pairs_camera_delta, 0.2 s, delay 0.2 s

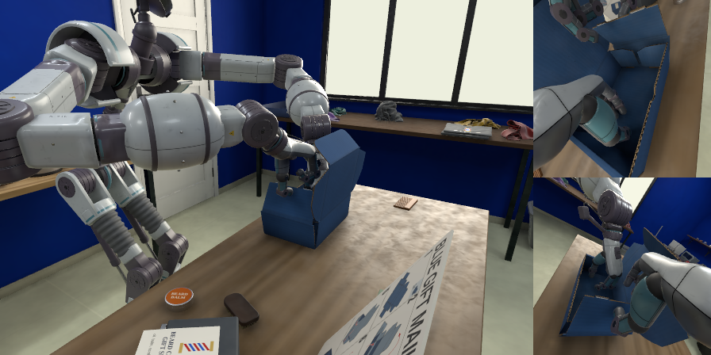R 89 28 881, 17 88 45, 78 -40 48, 33, tips 24 21 138, 23 96 140, 8 54 93. L 145 97 1045, -5 89 46, -21 -46 86, 29, tips 22 -33 153, 30 -83 155, 6 -83 155. Base. Camera 461, 1 -94 -33

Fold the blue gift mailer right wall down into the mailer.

R: position x=-9 y=+7 z=-17 rotation rx=+0.1 ry=+0.2 rz=-0.2 grip=-1 thumb thumb_x=+0 thumb_y=+0 thumb_z=+1 index index_x=+0 index_y=+1 index_z=+0 middle middle_x=+0 middle_y=+0 middle_z=+0 | L: position x=-1 y=+11 z=+4 rotation rx=+1.1 ry=+0.0 rz=+0.0 grip=+8 thumb thumb_x=+0 thumb_y=+0 thumb_z=+0 index index_x=+0 index_y=-17 index_z=+2 middle middle_x=+1 middle_y=-1 middle_z=+1 | base forward=+0 left=+0 turn_left=+0.0
